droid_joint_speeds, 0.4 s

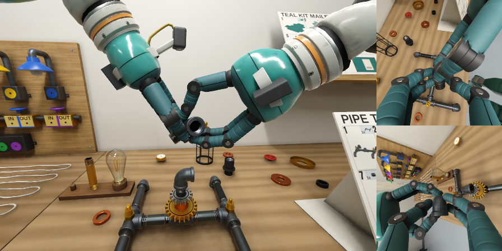R joints 69 48 -57 116 -101 42 -16, 422 72 255, 18 83 -54, 16 -56 -81, 20, tips 0 -21 146, 12 15 147, -12 18 147. L joints 82 70 -64 127 86 -60 104, 417 93 246, 28 -44 -85, -88 -46 -5, 16, tips 0 17 144, 12 -17 146, -12 -14 146. Torso joints 487. Base. Head 14 15. Camera 199 23 314, 94 24 -25, 25 -97 0

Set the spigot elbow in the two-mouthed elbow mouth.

[0.00, 0.00, 0.00, 0.00, 0.00, 0.00, 0.00, 0.99, 0.000, 0.055, -0.022, 0.000, -0.025, -0.014, 0.000, -0.041, -0.015, 0.00, 0.00, 0.00, 0.00, 0.00, 0.00, 0.00, 0.99, 0.000, 0.000, 0.000, 0.000, 0.000, 0.000, 0.000, 0.000, 0.000, 0.000, 0.000, 0.000, 0.000, 0.00, 0.00]
